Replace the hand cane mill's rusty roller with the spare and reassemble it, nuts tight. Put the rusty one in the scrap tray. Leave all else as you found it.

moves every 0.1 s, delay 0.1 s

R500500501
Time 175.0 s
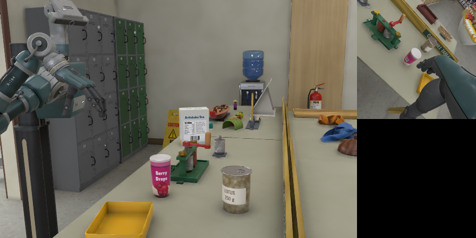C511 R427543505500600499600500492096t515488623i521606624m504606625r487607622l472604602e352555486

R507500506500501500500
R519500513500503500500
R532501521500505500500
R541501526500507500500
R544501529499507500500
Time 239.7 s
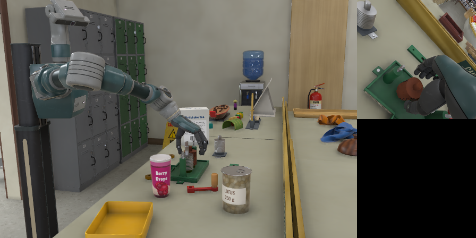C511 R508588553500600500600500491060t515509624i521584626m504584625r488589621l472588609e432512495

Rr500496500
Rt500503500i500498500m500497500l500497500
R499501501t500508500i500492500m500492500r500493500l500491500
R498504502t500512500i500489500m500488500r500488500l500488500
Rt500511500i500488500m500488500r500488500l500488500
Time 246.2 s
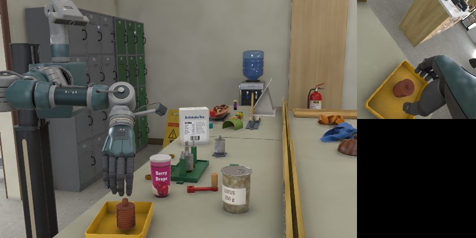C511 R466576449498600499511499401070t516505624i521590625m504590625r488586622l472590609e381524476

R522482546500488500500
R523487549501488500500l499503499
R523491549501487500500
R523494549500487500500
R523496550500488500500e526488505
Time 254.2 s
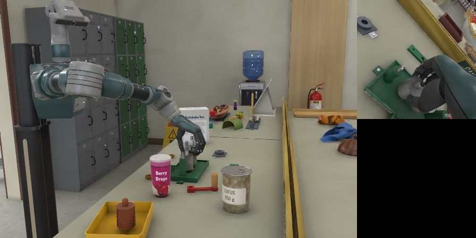C511 R508589553500600498600500491037t514521624i522573626m504573626r488565622l472566609e432518494

R499501501
R499501501
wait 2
R499502501t502519496i499489498m500492498
R499501501t500501500i500500501m500500501
Rt500499500i500501500m500501500r500501500l500501500
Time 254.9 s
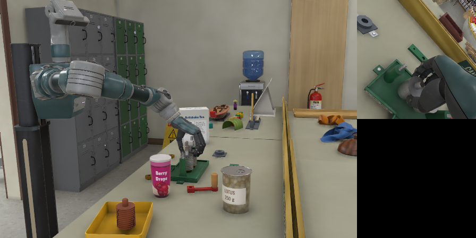C511 R508590553501600498600499491038t515520624i522573626m504573626r488565622l472566609e432518494

Rt500499500i500502500m500502500r500502500l500502500
Rt500499499i500502499m500502499r500503500l500503500
R499499501t500498500i500503500m500503500r500504500l500504500
R499489501t500493500i500507500m500507500r500512500l500513500
R500477500t501489500i499512500m500511500r500516500l500519500
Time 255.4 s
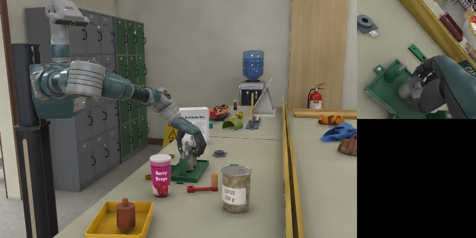C511 R508589553500600498600500491045t514516624i522576626m504576626r488568622l472570609e432518494

R507469497500501500500t501491500i499509500m500509499l501514500
R517469493500503500500t500495500m500505499r500510500
R531481488500504500500t500499500l501502500e509492508
R539495483500504500500e514497512
R543506482501504500500t500501500i500499500e517504514
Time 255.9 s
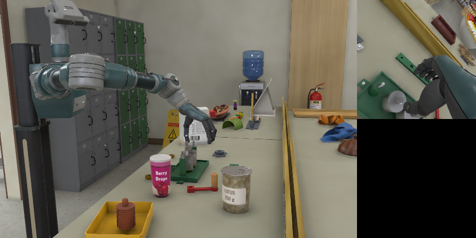C511 R518577549500600499599500486065t515507624i521586626m504586625r488586622l473588610e433513496

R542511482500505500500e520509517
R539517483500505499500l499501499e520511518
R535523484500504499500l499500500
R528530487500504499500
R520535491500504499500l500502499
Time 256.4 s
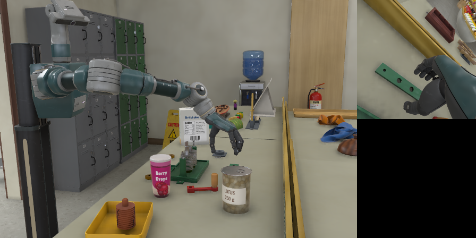C511 R539586539499600500598501478063t515508624i521586626m504586625r488586622l472587610e443517505

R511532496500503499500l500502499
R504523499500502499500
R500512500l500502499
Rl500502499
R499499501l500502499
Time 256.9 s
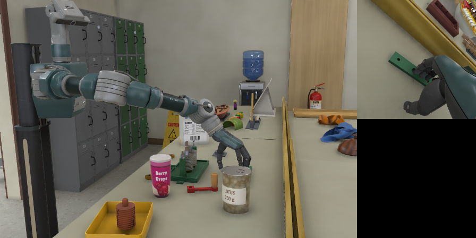C511 R544599537500600500597500475063t515508624i521586626m504586625r488586622l473584610e447526510

Rl500501499
R500498501
R503493498l499502500
R508489493
R515494487
R520502483l499504499
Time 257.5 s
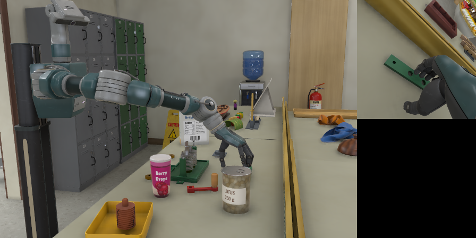C511 R547596535500600500597500475063t515508624i521586626m504586625r488586622l473584611e448525510

R518507485500499500500l499504499
R513506489
R506502494l500502499
hold
hold
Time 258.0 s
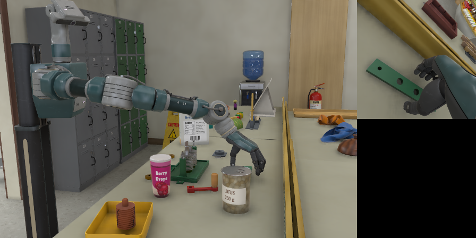C511 R554599528500600500597500475063t515508624i521586626m504586625r488586622l473587610e451530516

Rl500502499
R499500501t500503500i500499500m500497500r500498500l499502499
R500504504t500508500i500493500m500492500r500492500l499497499e504502506
R500508507t500512500i500490500m500488500r500488500l499494499e505503508
R500509506t500512500i500489500m500488500r500488500
R500509503t500510500i500488500m500488500r500488500l500492499
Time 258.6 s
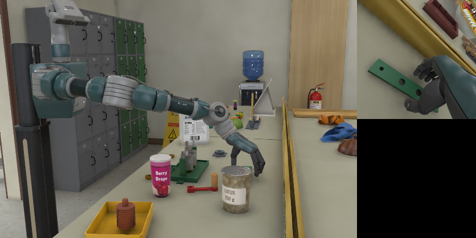C511 R555601529500600500597500475051t515514624i521580626m504579625r488580622l473582610e452530517

R499506502t500510500i500486500m500488500r500487500l500490500
Rt500510500i500487500m500488500r500488500l500489500
Rt500498500i500492499m500498500r500494499l500489500
Rt501509498i499494498m500498499l500492500
Rt502527491i499488495m500495496r500496498
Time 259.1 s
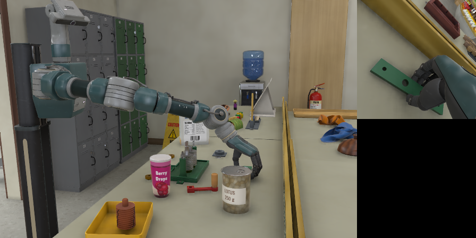C511 R555603530501600500597500475029t515521625i522566627m504566626r487564623l472567609e453531518

R498501501t504542483i499482493m501491496
Rt505543482i499479492m501490496r501495499
Rt504542482i499477492m501488496r501495498l500498500
Ri499476491r500508500l500509500
Ri499481494r500513501l501516500
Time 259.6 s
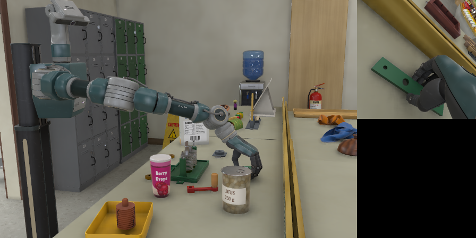C511 R555603530500600500597500475027t516524624i521566626m504566625r488565622l472562609e453531518

Rr501514502l501514500
Rr500514501l502508500
Ri499480493m500487495r499512499l502504500
hold
Ri499484495r499504499l500503500
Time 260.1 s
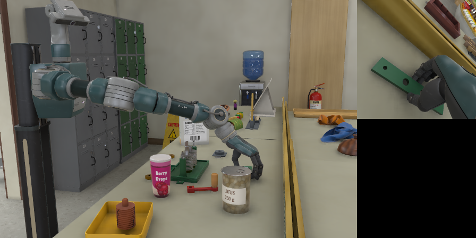C511 R555603530501600500597500475027t515525624i521567626m504566626r487585623l474579610e453531518

Rl499503500
hold
hold
R498488501
R495475502
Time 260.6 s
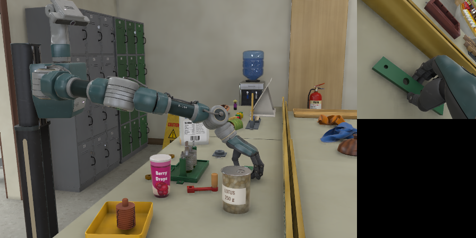C511 R555603530500600500597500476027t516527624i520569626m504568626r487587622l474582610e453531518

R485461506500501500500
R473453510
R464455513e480470474
R460461515500501500500e478472476
R458467516
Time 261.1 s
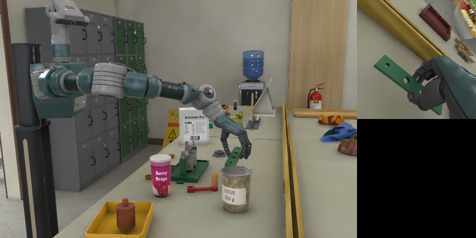C511 R543584534500600500597500474027t516529624i520571627m503569627r487587622l474582610e446520507

R457469516500501500500
R455470517
R454471517e478484484
R454474518
R456480517500501501500
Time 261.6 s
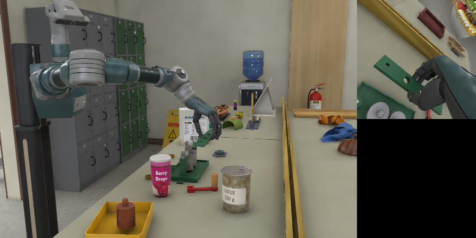C511 R519569542501600500596499473026t516529624i520571627m503569627r487587622l474582610e433510496

R466494514
R477505509
R489506505
R496501503500500500500
hold
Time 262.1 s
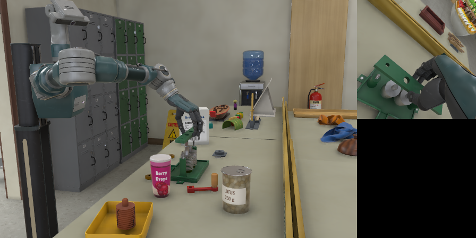C511 R506569547500600500596500472026t516529624i520571627m503569627r487587622l474582610e427509492

hold
R497501502497496497500
R496505502494493495500
R496508501496494496500
R498508501
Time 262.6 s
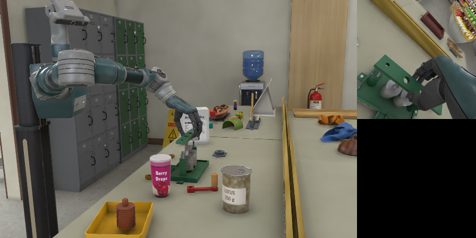C511 R505571548505600495597494478026t516529624i520571627m503569627r487587622l474582610e427510492

R499509500
R499508501e502501502
R499504501
R499499502
hold
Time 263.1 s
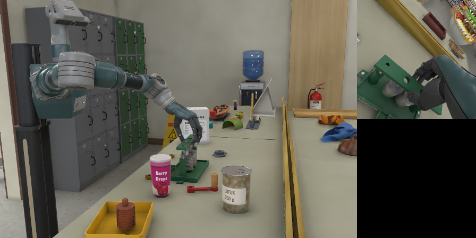C511 R505576547505600495598494479026t516529624i520571627m503569627r487587622l474582610e427511491

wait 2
R499499501499500499500
R499500501
R499502501499500500500
R499502501
R499503501
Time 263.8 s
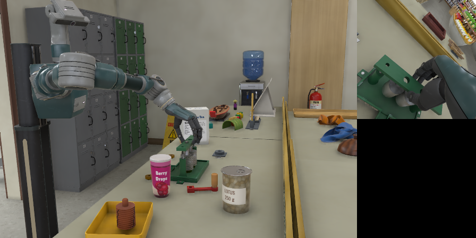C511 R505577547506600495598493479026t516529624i520571627m503569627r487587622l474582610e427512492

R499503501
R499503501
R499503501
R499504501
R499504501
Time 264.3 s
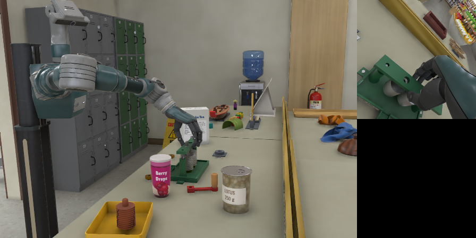C511 R505580547506600494598493479026t516529624i520571627m503569627r487587622l474582610e428513492

R499503501
R499503501
R499503501
R499503501
R499503501
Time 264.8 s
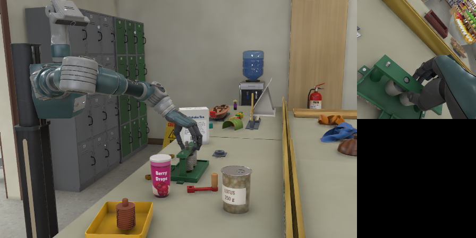C511 R505583547506600494598493479026t516529624i520571627m503569627r487587622l474582610e428515492

R499503501
R499501501
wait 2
R499501501t501520494i500490498m500492498l500501500
R499500501t500499500i500499500m500499500l500499500
Ri500501500m500501500r500501500l500501500
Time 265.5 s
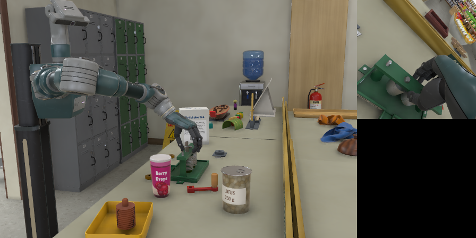C511 R505584547506600494598493479027t516529624i520571627m503570627r487587622l474582610e429516492

Rt500499500i500501500m500501500r500502500l500502500
Rt500499500i500502500m500502500r500503500l500503500
R498499501t500498500i500503500m500503500r500504500l500503500
R499494501t500491500i500506499m501507499r500509500l500507499
R499488501t499488500i500507498m501508498r501510500l500508498
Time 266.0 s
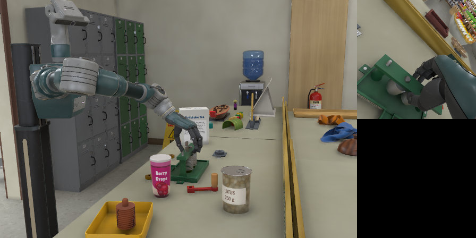C511 R505584547506600494598493479034t516525624i520575627m503573627r486591622l473586610e428516492

R499483501t499491501i500504499m501505499r501507500
R499482501t499495500m500502499r501501499l499504499e497492499
R499488501r500498499l499501500e498492500
R499496501i501499500r500496500l499499501
Rr500496500l500497501
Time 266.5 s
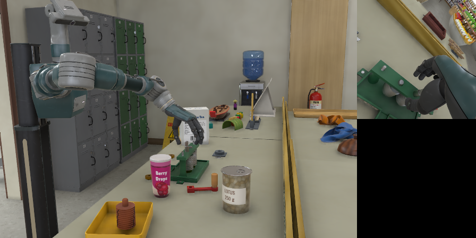C511 R505577547506600494598493479050t515515624i520580626m504579625r487597621l473593608e427512492

Rr500495500l500496501
Rl499500500
Rt500497501i499504501m500495498r500496500l499501500
Rt500489501i497513501m500482489r500484497l500496501
Rt500480501i495520500m501470471r501457479l504468496
